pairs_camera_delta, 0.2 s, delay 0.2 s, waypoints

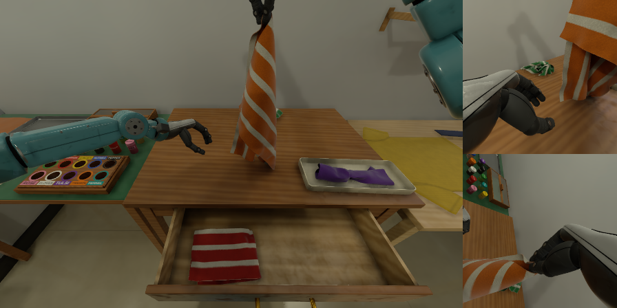R 67 -289 354, 21 46 86, -63 -61 47, 0, tips 16 39 126, 22 51 126, 6 50 125. L -89 -28 568, 61 64 47, -30 73 -61, 36, tips 15 -22 124, 21 -72 125, 4 -72 125. Base. Head 0 42. Camera 1308, 0 -74 -67

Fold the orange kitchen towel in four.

R: position x=+0 y=+0 z=+0 thumb thumb_x=+4 thumb_y=+34 thumb_z=-17 index index_x=-4 index_y=-22 index_z=-11 middle middle_x=-1 middle_y=-10 middle_z=-5 | L: position x=+32 y=-10 z=+25 rotation rx=-7.9 ry=+4.3 rz=-14.2 grip=+1 thumb thumb_x=+0 thumb_y=+0 thumb_z=+0 index index_x=+0 index_y=+0 index_z=+0 middle middle_x=+0 middle_y=+0 middle_z=+0 | base forward=+0 left=-1 turn_left=+0.0 | head pan=+0.0 tilt=+0.5
